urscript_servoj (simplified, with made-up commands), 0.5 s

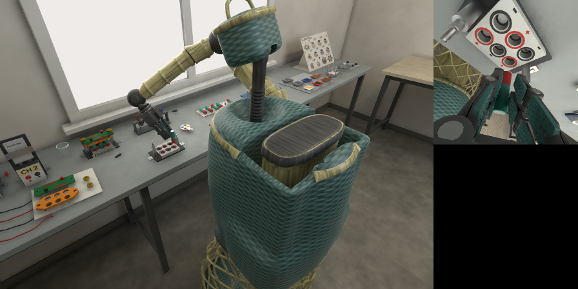R joints 122 5 54 95 142 90 28, 591 68 952, -46 -36 -82, 61 -79 0, 20. Torso joints 566. Base. Camera -428 508 1637, 66 -48 -58, -61 -79 -3
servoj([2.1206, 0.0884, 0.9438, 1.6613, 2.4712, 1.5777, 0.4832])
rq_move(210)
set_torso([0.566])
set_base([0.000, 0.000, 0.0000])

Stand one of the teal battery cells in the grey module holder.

servoj([2.1162, 0.0892, 0.9401, 1.6675, 2.4649, 1.5654, 0.4861])
rq_move(254)
set_base([0.000, 0.000, 0.0001])
